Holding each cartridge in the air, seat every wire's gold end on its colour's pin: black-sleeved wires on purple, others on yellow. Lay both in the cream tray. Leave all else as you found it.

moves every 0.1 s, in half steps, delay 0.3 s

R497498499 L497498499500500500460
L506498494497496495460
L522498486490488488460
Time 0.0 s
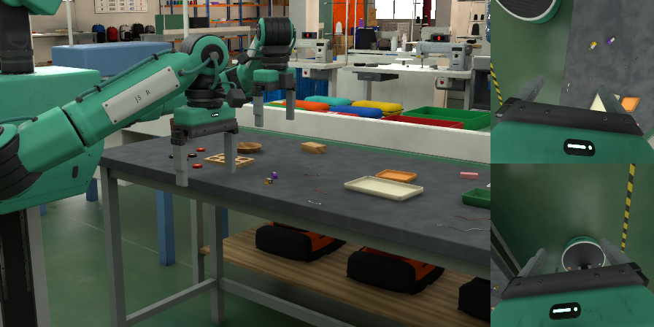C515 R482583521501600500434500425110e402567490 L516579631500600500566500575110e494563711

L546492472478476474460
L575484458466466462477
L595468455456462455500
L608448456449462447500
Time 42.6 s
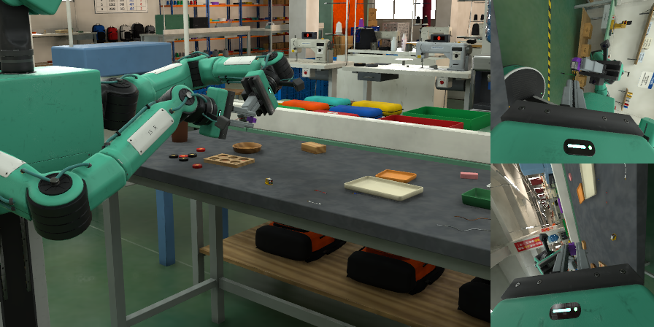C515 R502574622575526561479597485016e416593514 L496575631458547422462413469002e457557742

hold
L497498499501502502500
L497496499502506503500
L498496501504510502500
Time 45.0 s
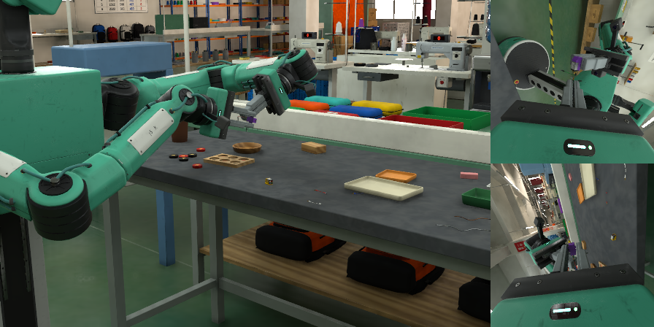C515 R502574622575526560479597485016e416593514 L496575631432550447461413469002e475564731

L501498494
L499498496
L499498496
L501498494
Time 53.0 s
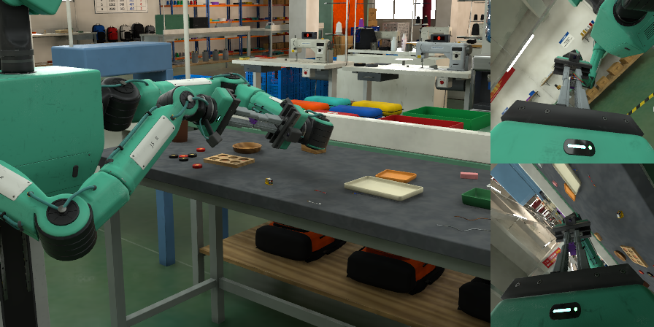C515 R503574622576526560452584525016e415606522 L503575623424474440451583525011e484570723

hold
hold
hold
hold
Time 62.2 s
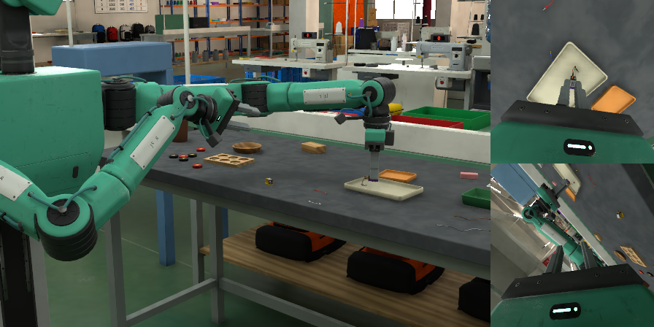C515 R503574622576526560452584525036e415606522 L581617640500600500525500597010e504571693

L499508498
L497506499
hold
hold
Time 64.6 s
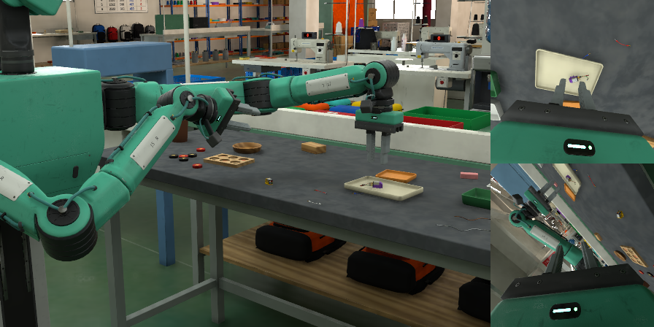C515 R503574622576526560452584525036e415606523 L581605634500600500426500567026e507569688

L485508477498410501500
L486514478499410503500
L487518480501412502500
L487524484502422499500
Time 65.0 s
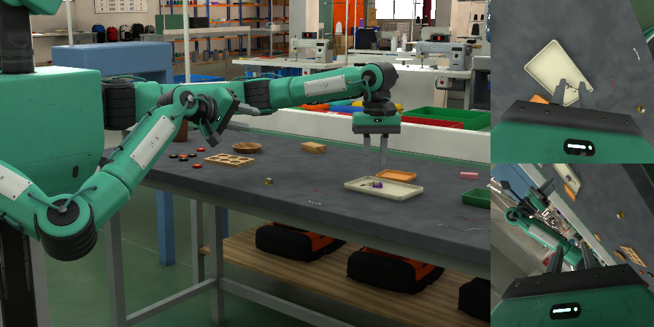C515 R503574622576526560452584525036e415606523 L578606629500600500400500504026e507569687

L492528491500436500500
L495530496500462500500
L496528498500488500500
L497516499
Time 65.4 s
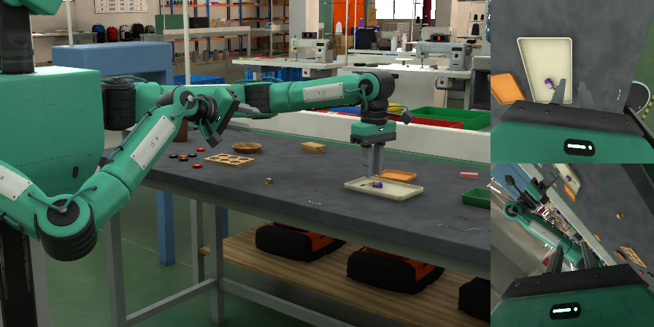C515 R503574622576526560452584525036e415606523 L576610625500600500418500443026e507571686

hold
hold
hold
hold
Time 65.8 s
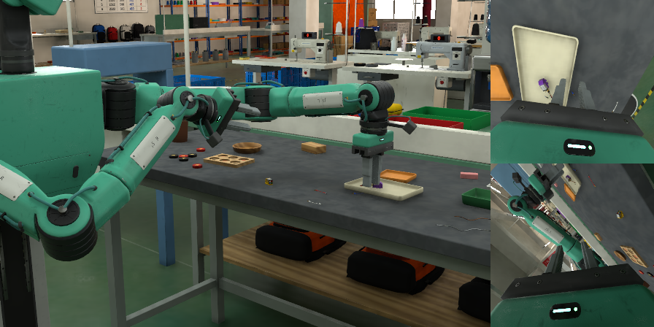C515 R503574622576526560452584525036e415606523 L575617624499600500429499429026e507574686

L498502501
L499508503
L501514504
L501516504501500497500
L499516506
L497512502
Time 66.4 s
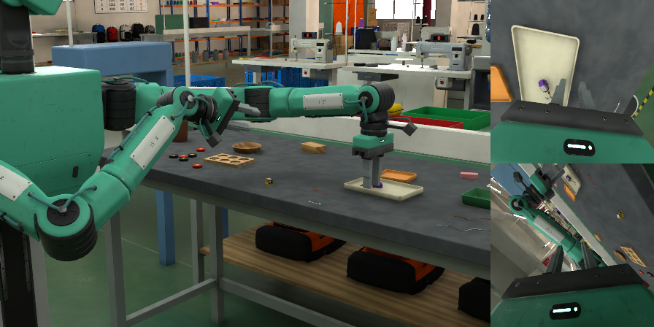C515 R503574622576526560452584525036e415606523 L576618625499600500429499429026e507574686

L497506499
L497502499
L497500499
hold
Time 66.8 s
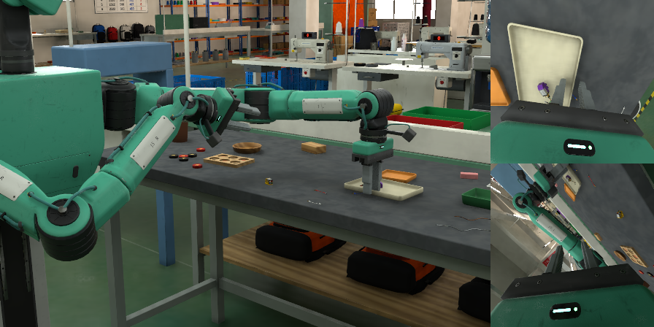C515 R503574622576526560452584525036e415606523 L576622626500600500429500429026e507575687

hold
hold
L497500499
L497502499
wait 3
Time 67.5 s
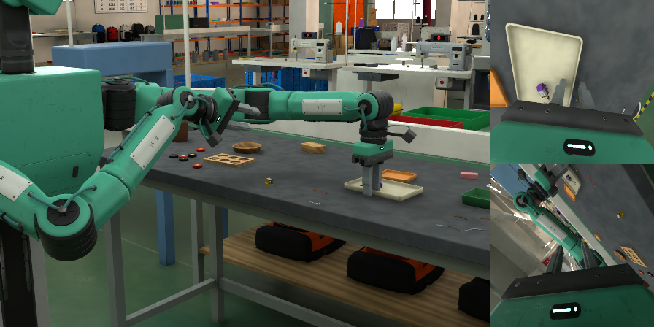C515 R503574622576526560452584525036e415606523 L576622625501600500429500429027e507575687

hold
L498500501
L498496501498500501474
hold
L497496499
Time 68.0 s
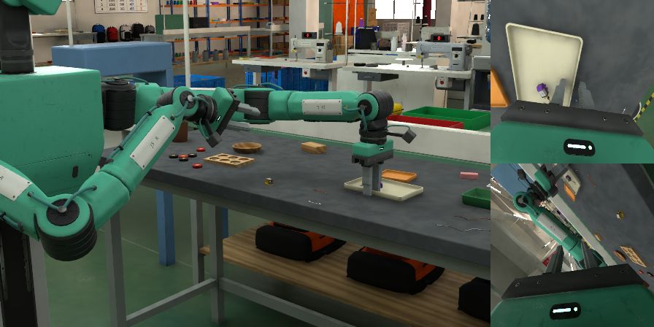C515 R503574622576526560452584525036e415606523 L576622625501600500429501429026e507575687

hold
L496494501
L496486501
L493474504
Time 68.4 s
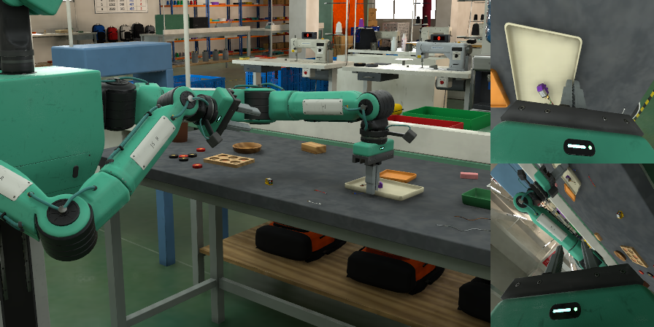C515 R503574622576526560452584525036e415606523 L576622626500600500429500429003e507575687

L477470520
L457474537
L446482549
L442488554
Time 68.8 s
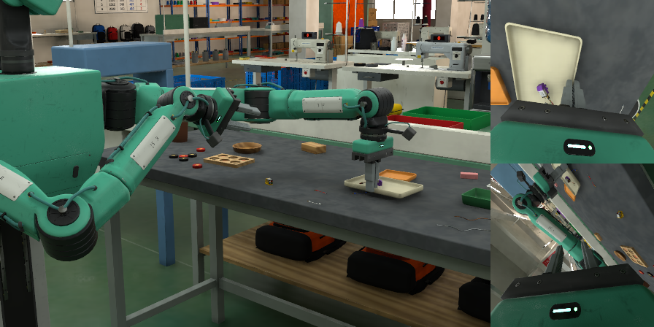C515 R503574622576526560452584525036e415606523 L576620626500600500429500429002e507575688

L442492554
R497498499 L441494553501500502500
L440496554
L441498555
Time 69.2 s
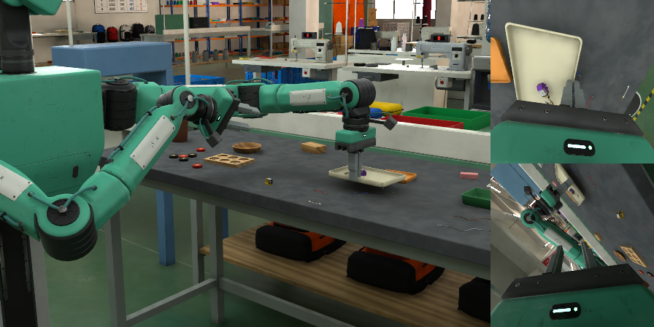C515 R503574622576526560452584525036e415606523 L565616636501600499429500429002e500573702

L441502555
L443504552
L449508546
L459512536
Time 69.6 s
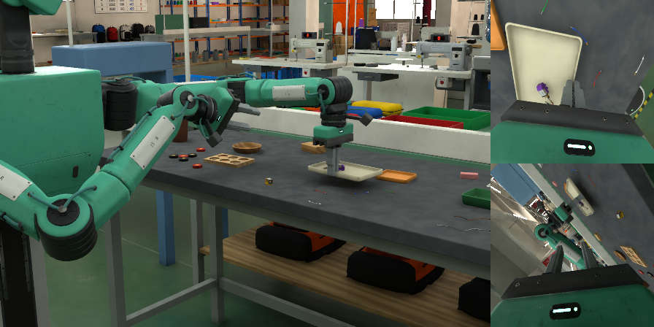C515 R503574622576526560452584525036e415606523 L553616648500600500429500429002e490571716

L476516523
L491516508
hold
L497500499500500500500
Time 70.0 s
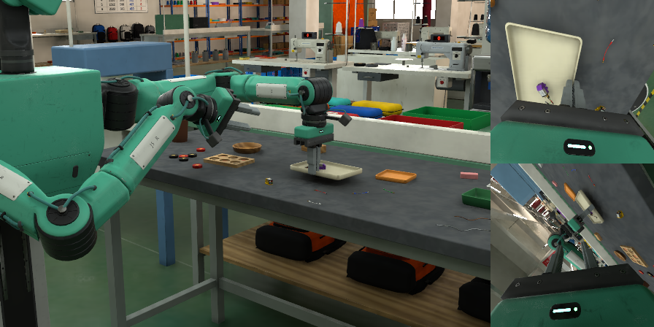C515 R503574622576526560452584525036e415606523 L542618658500600500429500429002e480567727

hold
hold
hold
hold
hold
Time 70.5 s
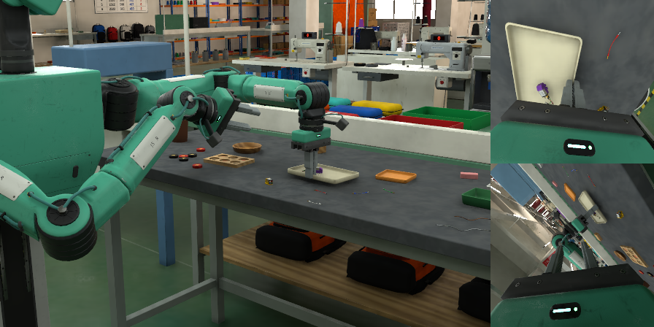C515 R503574622576526560452584525036e415606523 L541621659499600500429499429002e479567728

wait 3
L497502499
L497508499
L497508499
L498504501
hold
L496500501
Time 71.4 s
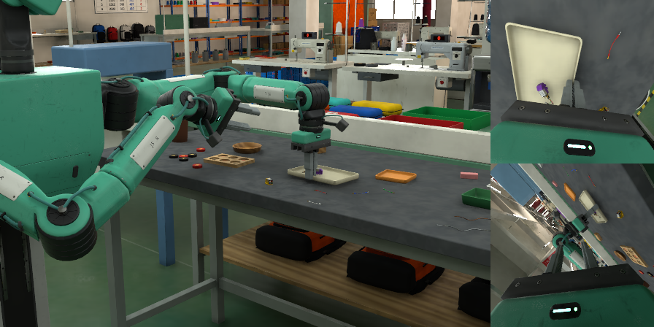C515 R503574622576526560452584525036e415606523 L541622659499600500429499429002e479567728

L497500499
L497500499
hold
hold
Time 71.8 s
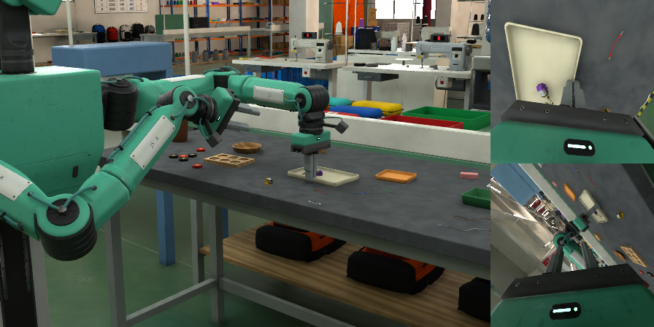C515 R503574622576526560452584525036e415606523 L541623659500600500429500429002e479567728

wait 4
L497498499500500500520
L497494499
L498480501
L496464501
L484442498500508500500
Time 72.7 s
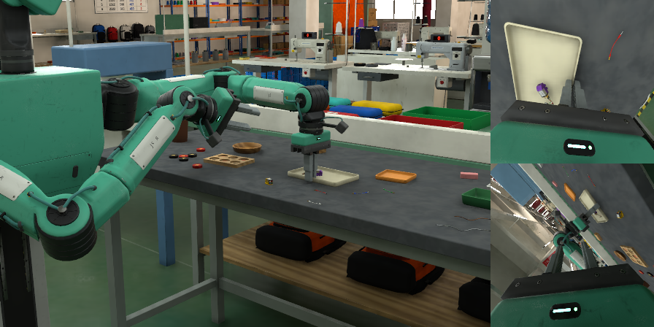C515 R503574622576526560452584525036e415606523 L541623659500600500429500429017e479567728

L466426496500518500511
L440434492500528500500
L416454488500536500500
L402476490500538500500
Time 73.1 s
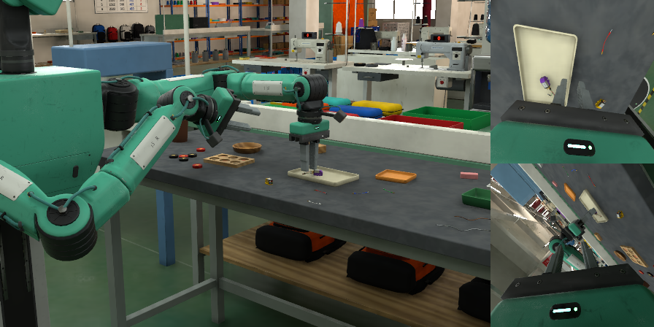C515 R503574622576526560452584525036e415606523 L539614659500600500426500433032e479567728

L402496490500538500500
L427524490501530502500
L454546492501520502500
L479546497
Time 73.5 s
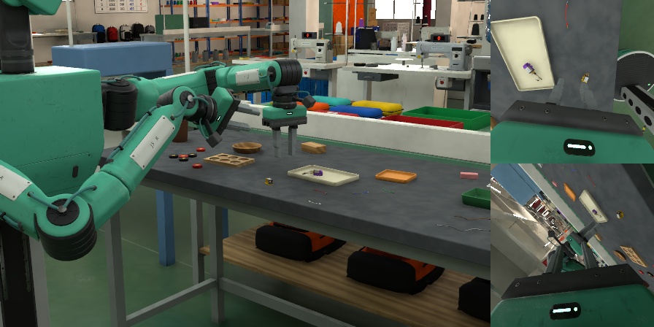C515 R503574622576526560452584525036e415606523 L523605657500600500413500451033e472564733

L493532500498502501500e497502502
L496514501e498504501
Le500502500
L497498499
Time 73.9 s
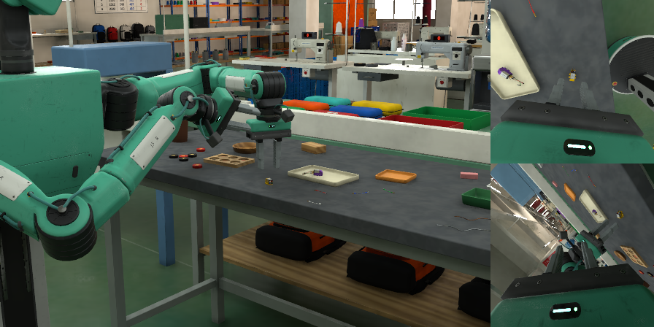C515 R503574622576526560452584525036e415606523 L513614656500600501406500466033e468562736

hold
hold
L497502499
L497506499
L499512498500496500500
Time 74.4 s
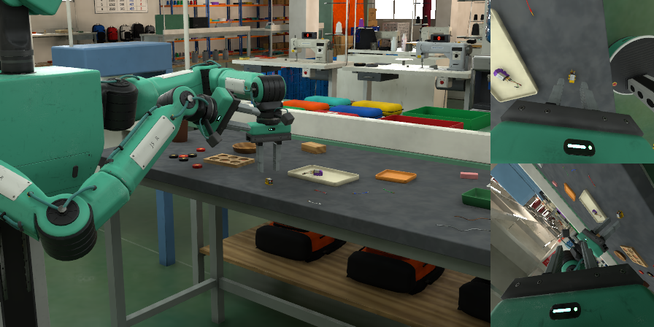C515 R503574622576526560452584525036e415606523 L513615655500600500406500466033e468563736

L499516498502494499500
L499518498502496499500
L497516499499496498500
L497510499499496498500
